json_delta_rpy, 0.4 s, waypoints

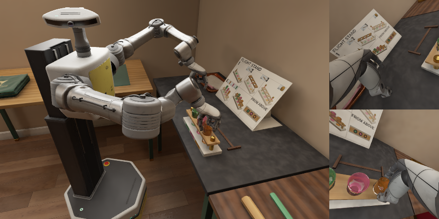R 649 -70 100, 0 0 -100, 100 -2 0, 27, tips 13 18 134, 17 74 135, 7 48 68, -11 47 60. L 582 279 143, 0 0 -100, -100 0 0, 45, tips 12 -9 134, 16 -93 135, 7 -47 80, -11 -43 71. Base. Camera 573 -823 670, -15 83 -54, 98 17 0

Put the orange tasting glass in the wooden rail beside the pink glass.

{"right": {"position": {"x": -0.1, "y": -0.2, "z": -2.4}, "rotation": {"roll": 0.1, "pitch": 0.0, "yaw": 0.1}, "grip": 0.28, "thumb": {"thumb_x": 0.0, "thumb_y": -1.2, "thumb_z": -0.1}, "index": {"index_x": -0.2, "index_y": 0.9, "index_z": 0.0}, "middle": {"middle_x": 0.0, "middle_y": -0.5, "middle_z": 0.4}, "ring": {"ring_x": 0.0, "ring_y": 0.1, "ring_z": 0.0}}, "left": {"position": {"x": -0.3, "y": 0.1, "z": 0.2}, "thumb": {"thumb_x": 0.2, "thumb_y": -0.1, "thumb_z": 0.0}, "index": {"index_x": 0.1, "index_y": 0.5, "index_z": 0.0}, "middle": {"middle_x": 0.0, "middle_y": 0.0, "middle_z": 0.1}, "ring": {"ring_x": 0.0, "ring_y": 0.0, "ring_z": 0.1}}, "base": {"forward": -0.1, "left": -0.1, "turn_left": 0.0}}
